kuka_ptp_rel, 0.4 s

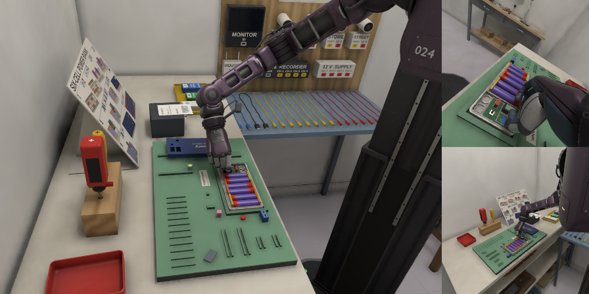R joints -12 51 -3 77 95 -65 -74, 305 -357 47, -17 11 -98, 60 80 -2, 11, tips 14 23 90, 14 56 92, 6 36 62, -8 34 55, -18 32 49. Torso joints 870. Base. Camera 871 126 603, -62 -56 -55, -70 71 7

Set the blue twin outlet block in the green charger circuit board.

PTP_REL {A1 10.19, A2 2.08, A3 -13.65, A4 3.43, A5 -1.29, A6 -5.29, A7 -8.25}
GRIP(12.1)
